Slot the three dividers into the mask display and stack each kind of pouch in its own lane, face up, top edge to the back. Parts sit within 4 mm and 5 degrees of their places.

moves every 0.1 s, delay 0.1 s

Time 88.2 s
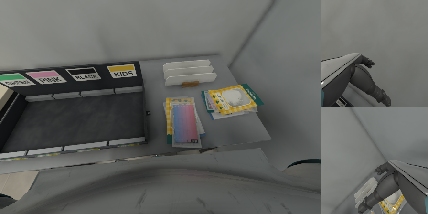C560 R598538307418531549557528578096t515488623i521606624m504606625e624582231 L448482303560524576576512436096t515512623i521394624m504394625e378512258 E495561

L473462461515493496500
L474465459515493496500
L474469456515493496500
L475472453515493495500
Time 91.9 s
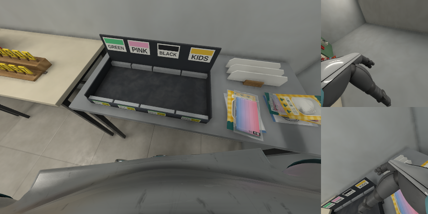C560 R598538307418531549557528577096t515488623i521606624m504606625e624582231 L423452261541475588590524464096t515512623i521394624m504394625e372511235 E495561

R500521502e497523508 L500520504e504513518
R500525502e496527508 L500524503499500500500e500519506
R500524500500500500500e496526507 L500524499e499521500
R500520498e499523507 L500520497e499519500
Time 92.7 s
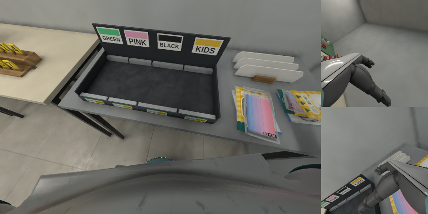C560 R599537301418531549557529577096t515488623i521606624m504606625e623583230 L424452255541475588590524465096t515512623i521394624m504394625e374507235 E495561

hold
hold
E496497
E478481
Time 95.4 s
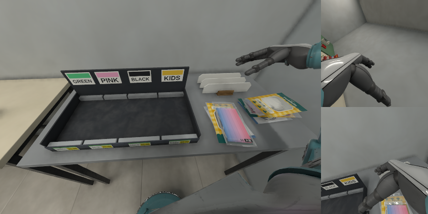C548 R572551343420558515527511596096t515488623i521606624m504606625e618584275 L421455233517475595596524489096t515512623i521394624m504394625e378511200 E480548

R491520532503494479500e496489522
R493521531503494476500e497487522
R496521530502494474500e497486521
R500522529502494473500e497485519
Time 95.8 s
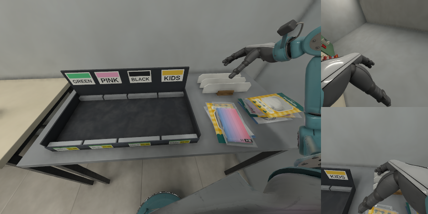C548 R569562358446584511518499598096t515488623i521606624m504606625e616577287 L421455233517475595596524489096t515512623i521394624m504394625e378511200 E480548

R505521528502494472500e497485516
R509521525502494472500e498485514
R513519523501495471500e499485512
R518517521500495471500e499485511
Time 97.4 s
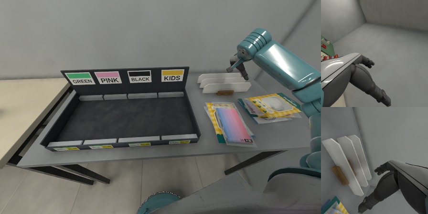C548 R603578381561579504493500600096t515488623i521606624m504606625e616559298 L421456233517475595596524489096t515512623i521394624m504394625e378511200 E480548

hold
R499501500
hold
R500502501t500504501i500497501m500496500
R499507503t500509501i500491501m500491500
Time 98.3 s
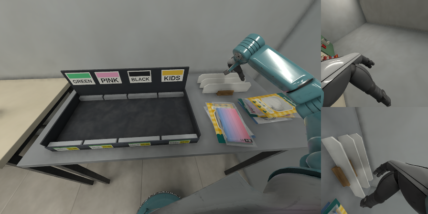C548 R602583384562579504493500600079t515500624i521593626m504594625e614561300 L421456233517475595596524489096t515512623i521394624m504394625e378511201 E480548

R500514507t500513500i500489500m500488500
R500507504t500512500i500489500m500488500
Rt500510500i500488500m500488500
Rt500508500i500495500m500495500
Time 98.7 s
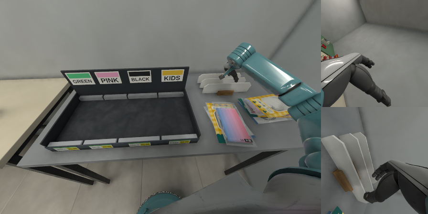C548 R602589387562578505493500600045t515517624i521577626m504577625e612564300 L421456233517475595596524489096t515512623i521394624m504394625e378511200 E480548

Rt500502500i500495500m500495500
Rt500503500
Ri500496499m500498499
R500501499i500496500m500497500
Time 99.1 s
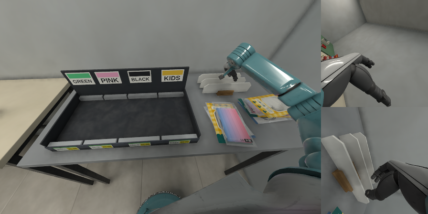C548 R602589387562579505493499600035t515521625i521571626m504571625e612564300 L421456233517475595596524489096t515512623i521394624m504394625e378511200 E480548

R500506499t500505500i500495500m500495500
R500512499t500505500i500496500
R499519500499499500500t500505500i500495500m500495500
R499523500t500505500i500495500m500495500
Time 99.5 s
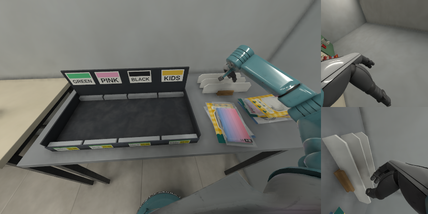C548 R602593387562579505493500600024t515527625i521565625m504566625e613565300 L421456233517475595596524489096t515512623i521394624m504394625e378511200 E480548

R499525499t500505500i500495500m500495500
R499523500t500505500i500495500m500495500
R500517500500500501500t500505500i500495500m500495500
R500511500t500505500i500495500m500495500
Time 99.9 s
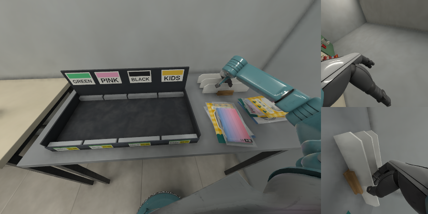C548 R602602386562579504492500600013t515532625i521560626m504560625e612568299 L421456233517475595596524489096t515512623i521394624m504394625e378511200 E480548

Rt500505500i500494500m500495500
Rt500505500i500494500m500495500
R500500500t500505500i500495500m500495500
Rt500504498i500496498m500499499
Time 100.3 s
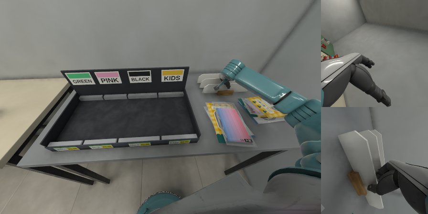C548 R602605386561579504492500600002t515537625i521554626m504554626e612569298 L421456233517475595596524489096t515512623i521394624m504394625e378511200 E480548

Rt501511496i499493497m500498498
Rt501516493i499490495m500497497
Rt501516494m500496498
Rt501516494i499488495m500495498
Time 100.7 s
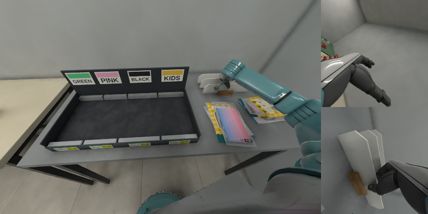C548 R602605386561579504492500600000t515539624i521554626m504554625e612569298 L421456233517475595596524489096t515512623i521394624m504394625e378511200 E480548

Rt501515495
hold
hold
R500496500
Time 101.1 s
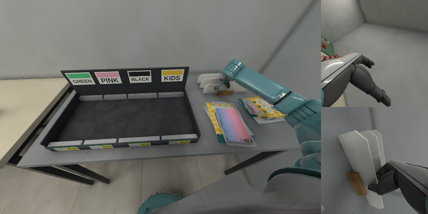C548 R602605386561579504492500600000t515538624i521553626m504554625e612569298 L421456233517475595596524489096t515512623i521394624m504394625e378511200 E480548

R500492500
R500484500
R500477500
R500469500
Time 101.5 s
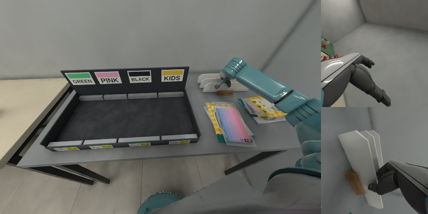C548 R602600386561579504492500600000t515538624i521553626m504554625e613567299 L421456233517475595596524489096t515512623i521394624m504394625e378511200 E480548

R499466500
R499472500
R500481500
R500490500
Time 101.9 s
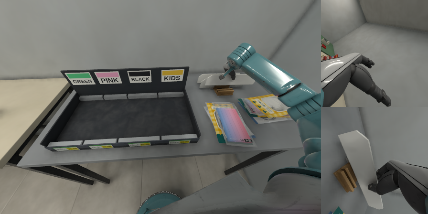C548 R602589386561579504492500600000t515538624i521553626m504554625e612564300 L421456233517475595596524489096t515512623i521394624m504394625e378511200 E480548

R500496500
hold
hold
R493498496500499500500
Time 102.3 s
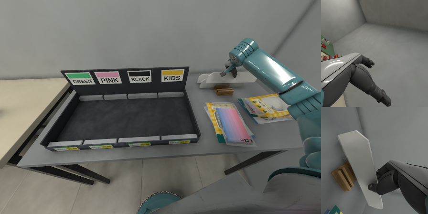C548 R602586386561579504492500600000t515538624i521553626m504554625e612564301 L421456233517475595596524489096t515512623i521394624m504394625e378511200 E480548

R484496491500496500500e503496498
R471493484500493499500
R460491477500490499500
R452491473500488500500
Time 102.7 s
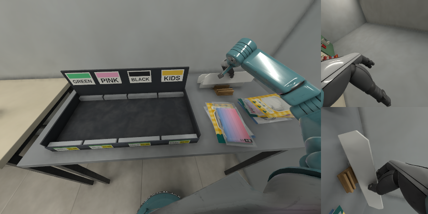C548 R590584380561578511483500598000t515538624i521553626m504554625e613563300 L421456233517475595596524489096t515512623i521394624m504394625e378511200 E480548

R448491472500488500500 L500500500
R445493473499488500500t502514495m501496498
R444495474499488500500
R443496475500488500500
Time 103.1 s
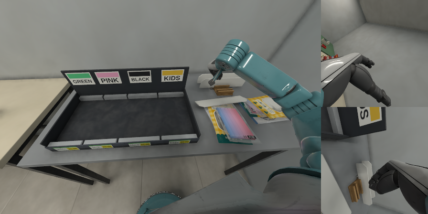C548 R570581370559578520467500594000t515543623i521551625m504550624e610565303 L421456233517475595596524489096t515512623i521394624m504394625e378511201 E480548

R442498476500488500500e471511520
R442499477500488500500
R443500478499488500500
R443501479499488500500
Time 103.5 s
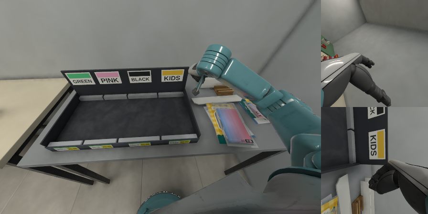C548 R545580360554578531450500587000t515543623i521551625m505550624e598570311 L421456233517475595596524489096t515512623i521394624m504394625e378511201 E480548

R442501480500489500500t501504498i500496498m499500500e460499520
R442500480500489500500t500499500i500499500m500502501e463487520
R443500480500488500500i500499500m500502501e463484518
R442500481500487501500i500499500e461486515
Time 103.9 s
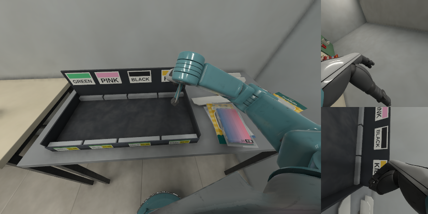C548 R517580350548578541434500576000t514541623i521552625m504552624e576569321 L421456233517475595596524489096t515512623i521394624m504394625e378511201 E480548

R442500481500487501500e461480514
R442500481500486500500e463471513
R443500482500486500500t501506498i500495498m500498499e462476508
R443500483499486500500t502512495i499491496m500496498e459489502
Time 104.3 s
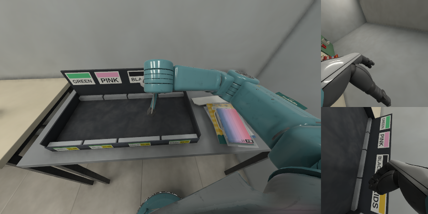C548 R491580342539577550421500561000t514541623i521551625m504552624e558559326 L421456233517475595596524489096t515512623i521394624m504394625e378511201 E480548

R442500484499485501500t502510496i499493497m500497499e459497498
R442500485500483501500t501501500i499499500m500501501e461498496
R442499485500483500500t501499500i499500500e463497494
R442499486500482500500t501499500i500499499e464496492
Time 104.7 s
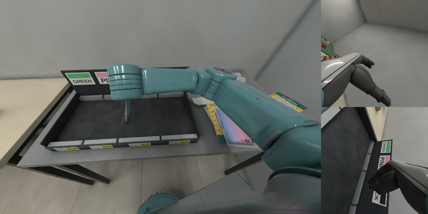C548 R465580335527577557409501541000t514541623i521551625m504551625e540557324 L421456233517475595596524489096t515512623i521394624m504394625e378511200 E480548

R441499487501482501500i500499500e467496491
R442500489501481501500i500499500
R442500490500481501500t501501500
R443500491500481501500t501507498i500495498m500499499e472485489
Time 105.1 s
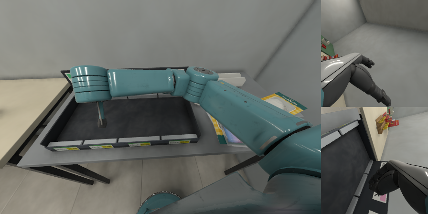C548 R443580330512577563402501518000t514541623i521551625m504552625e529555320 L421456233517475595596524489096t515512623i521394624m504394625e378511200 E480548

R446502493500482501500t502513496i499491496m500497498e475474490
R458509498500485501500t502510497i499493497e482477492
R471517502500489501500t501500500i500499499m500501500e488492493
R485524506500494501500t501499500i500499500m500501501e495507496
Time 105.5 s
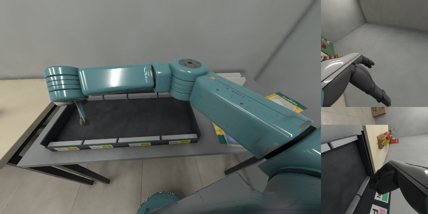C548 R422582327498577564400501495000t514543623i521551625m504551624e518547315 L421456233517475595596524489096t515512623i521394624m504394625e378511201 E480548

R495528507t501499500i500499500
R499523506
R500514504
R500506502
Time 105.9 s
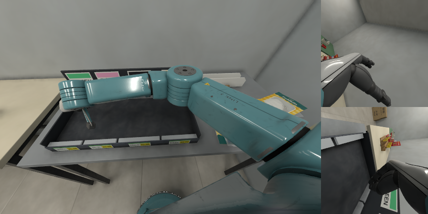C548 R419592330495577564400500492000t514541623i521551625m504552625e516551314 L421456233517475595596524489096t515512623i521394624m504394625e378511200 E480548

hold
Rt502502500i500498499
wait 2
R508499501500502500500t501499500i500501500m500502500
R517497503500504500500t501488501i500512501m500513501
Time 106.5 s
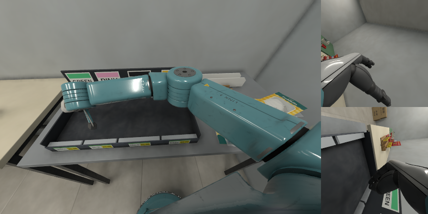C548 R419593330495577564400500492000t514541623i521551625m504552625e517552315 L421456233517475595596524489096t515512623i521394624m504394625e378511201 E480548

R531493507500507500500t501478501i502527502m500518500
R543491510500511500500t500475501i500526500m500520500e531494517
R552490511500513500500i499517499m500514500e535493517
R556490512499515500500m500511500e538494515
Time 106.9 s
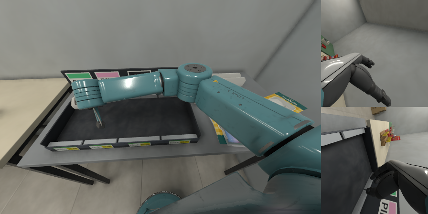C548 R431591333501577564400500502034t515522625i523574627m504569625e525551319 L421456233517475595596524489096t515512623i521394624m504394625e378511201 E480548

R558490512499515500500e539494513
R559491512500515499500
R559491513500515499500
R559491513499515499500
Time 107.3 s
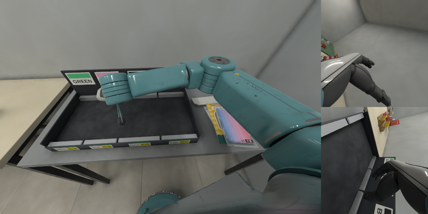C548 R460586338516577562403499526052t515514625i521580626m504580625e547549326 L421456233517475595596524489096t515512623i521394624m504394625e378511200 E480548

R559492512499516499500e540494503
R559493512500516499500e541493501
R558493513500515499500e541495498
R559493513499515500500e543496495
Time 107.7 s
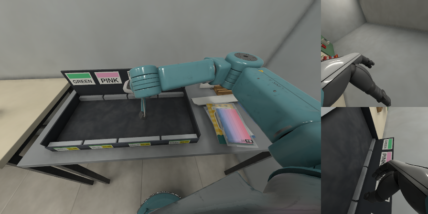C548 R482583343527578557410499544052t515513625i521580626m504580625e560547327 L421456233517475595596524489096t515512623i521394624m504394625e378511201 E480548

R559494513499516500500e545496493
R559494513500515499500e543496490
R558494513500515499500e543497487
R559494513500515500500e543497482
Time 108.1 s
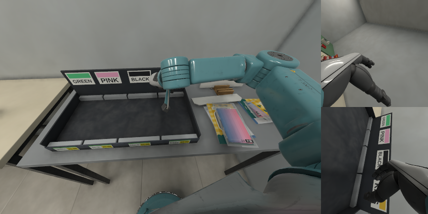C548 R511580349540578548424500565052t515513625i521580626m504580625e585545322 L421455233517475595596524489096t515512623i521394624m504394625e378511201 E480548

R559494513500515500500e541496480
R559494513499515500500
R558494513499515500500
R558493513500515500500
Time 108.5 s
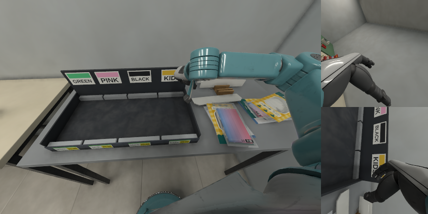C547 R534577354549578539438500578052t515513625i521580626m504580625e599544316 L421455233517475595596524489096t515512623i521394624m504394625e378511201 E480548

R559495513500515499500
R559495513500515499500
R558495513500515500500
R559494513500515500500
